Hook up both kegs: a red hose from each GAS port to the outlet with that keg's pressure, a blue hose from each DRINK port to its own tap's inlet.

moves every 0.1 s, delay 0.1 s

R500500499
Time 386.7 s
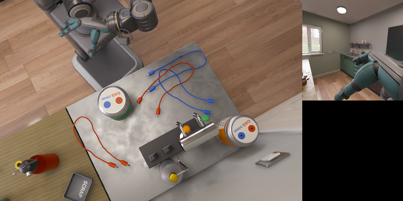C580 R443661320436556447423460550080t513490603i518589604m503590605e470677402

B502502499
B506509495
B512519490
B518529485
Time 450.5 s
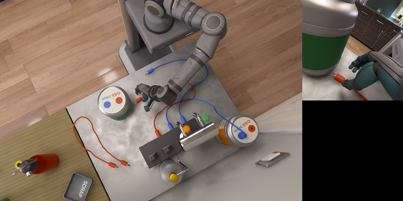C580 R485768301479594474444510582030t512518605i518561605m503561605e557703354

hold
hold
hold
hold
hold
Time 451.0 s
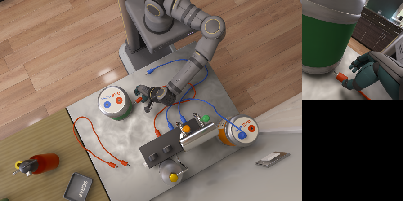C580 R484774301477594475442508581030t512518605i518561605m503561605e557706352

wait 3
R501506499500500501500
R501512500499499502500
R501518500
R500518500499499502500t500504500i500497500m500497500
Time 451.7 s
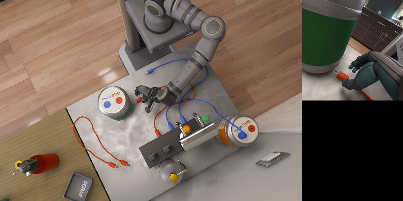C580 R484776300476594474442507581030t512518605i518561605m503561605e557707352

R500516500t500506500i500495500m500495500
R500513500t500506500i500495500m500495500
R500509500t500506500i500494500m500495500
Rt500505500i500494500m500495500
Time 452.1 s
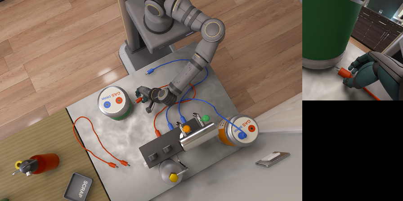C580 R484781301475593473441507580021t513522605i518557605m503557605e558710352

Rt500505500i500494500m500495500
Rt500500499i500500499m500495500
R500501499t500500499i500500499m500495500
Rm500495500
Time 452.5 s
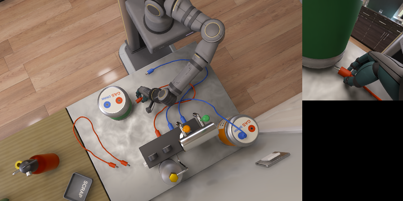C580 R484783301475593473441507580015t513525605i518554606m503551606e558711352

Rt500505499i500497499m500499499
Rt501512497i500493498m500498498
Rt501515496i499491498m500498498
Rm500496498
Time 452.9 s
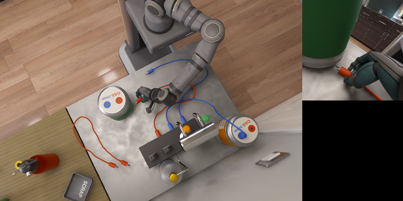C580 R484783301475593473441507580013t513526604i518553605m503550605e558711352

hold
Rt501514496i500490497
Rt501515495i500489496m501495498
Rt502517494i500488496
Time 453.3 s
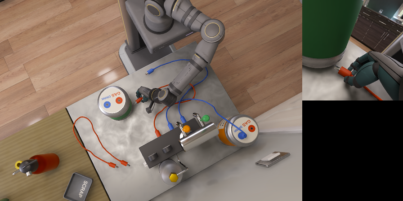C580 R484783301475593473441507580012t513527604i518553605m503550605e558711352

R500493500
R500480500
R506469498497504499500t501514496i499490497
R516465497492509496500t501511496i499492497m500496498
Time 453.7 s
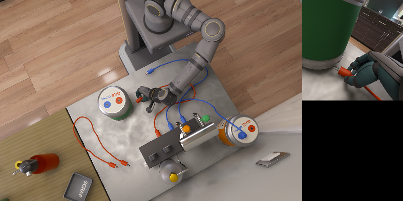C580 R484781301475593473441507580011t513527604i518552605m504550605e558710352

R525467495488514494500
R531471494485516492500t501512496
R533474493485517492500
R535476493485518491500e505486515
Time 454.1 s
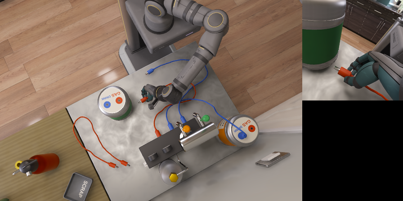C580 R493768299476590464455522586012t513526604i518552605m504549605e559703356

R535476493485518491500
R536477492485518491500
R537477492486517491500
R537478492486517490500
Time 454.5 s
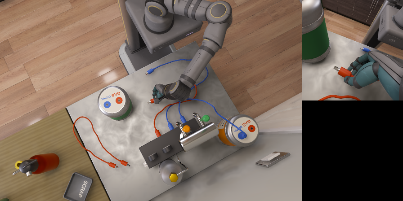C580 R503761296476586455473539588012t512526604i518552605m504549605e561698362

R538477492486517490500
R538478492486518490500
R539478492486518490500
R539478491486517489500
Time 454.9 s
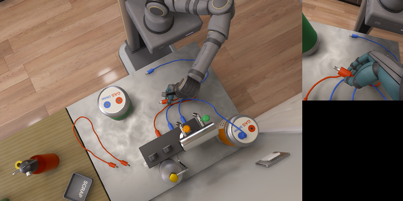C580 R516754293475580446496555584012t512526604i518552605m504549605e562694367

R539477491486517489500
R539477491486517489500
R539477492486517489500
R539478492486517489500
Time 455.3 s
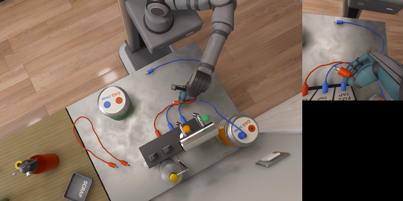C580 R530745290472573438522568570012t512526604i518552605m504549605e563691373

R539477492486517488500
R539478491487517488500
R539477491487517488500e505504515
R539478491487517488500
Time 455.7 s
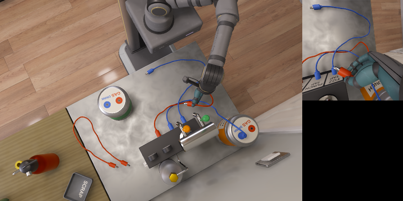C580 R542738287469567433541573554012t512526604i518552605m504549605e564690379

R539478491486517488500
R538479491486516487500
R538480491486516487500t503512497
R537480491486516487500
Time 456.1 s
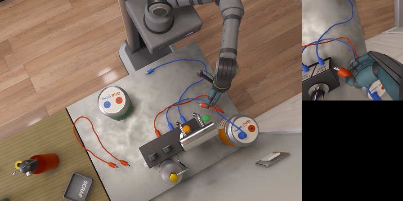C580 R555731284464561430560573533012t512526604i518552605m504549605e566692383

R537481491486516487500
R536482490486515487500
R535483489486515486500
R533484488486515486500
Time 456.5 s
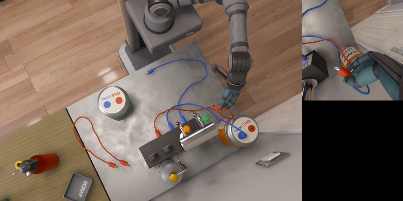C580 R569723281458554427575566506012t513526604i518553605m504549605e568695387

R533486487485514486500t501512496
R532487486485514486500
R531489485485513485500t501514495i499491497
R530491484485513485500t502512497i499492498
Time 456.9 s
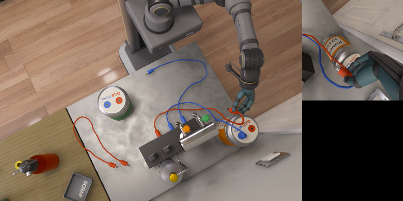C580 R580719276454549426584552482012t513526604i518553605m504549605e569699388

R529494482484512485500t502513496
R528495481484512485500t502512497
R526497481484511484500t501514496i500490497
R524499481484510484500t501515495i500489496m500495498
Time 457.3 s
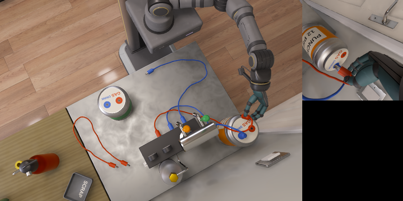C580 R590716271451544425587532462012t513527604i518553605m504550605e571706387

R523503481484509484500t502517494i499488496
R521506481484509485500t501511496i499491497m500496498
R517513483486507487500
R511521489490504491500
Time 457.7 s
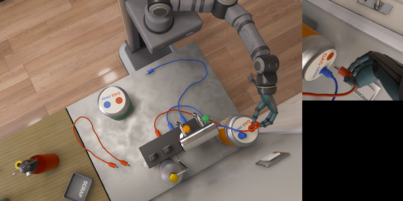C580 R598717264449539423585508448012t513527604i518553605m504549605e572715384

R505523494i500492497
R501516498498500498500
R500507499499500499500
hold
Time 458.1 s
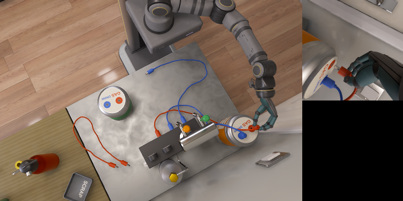C580 R600723262450536422584500446012t513526604i518553605m504549605e572722382

hold
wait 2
R499500499496500501500
R499502498493500501500
R499504498493500501500
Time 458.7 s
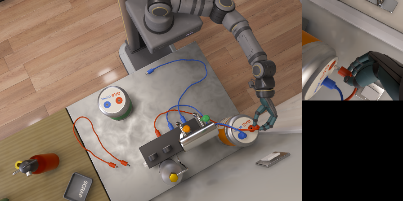C580 R600724262450536421584499446012t513526604i518553605m504549605e572723383

R498506499
R498506499
R498506499
R499506499
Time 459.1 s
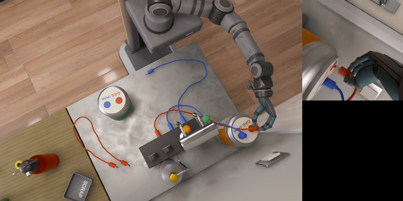C580 R600725262450530419584497446012t513526604i518553605m504549605e572727384

R499506499
R499506499t502514496i499491498
R499500499t502516495i499490497m500495498
Ri499489497
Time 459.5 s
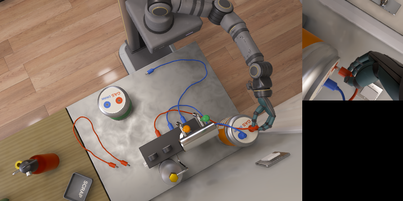C580 R600726262450530419584496446012t512526604i518552605m504550605e572727384

Rt503516495
hold
R499500499500500500500i500489496
hold
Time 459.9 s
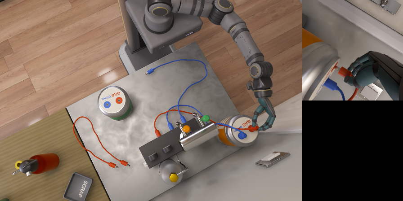C580 R600726262450530419584496446011t512527604i518553606m503549605e572727384

hold
R498497499
R498495499
R498494499501500499500
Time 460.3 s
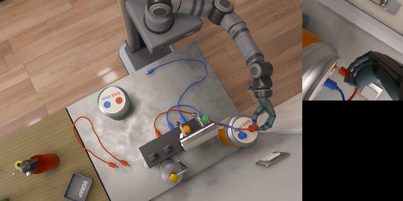C580 R600726262450530419584496446011t513527604i518552605m503549605e572727384

R499495499501500498500t501513496i499492497m500496498
R499497499
hold
hold
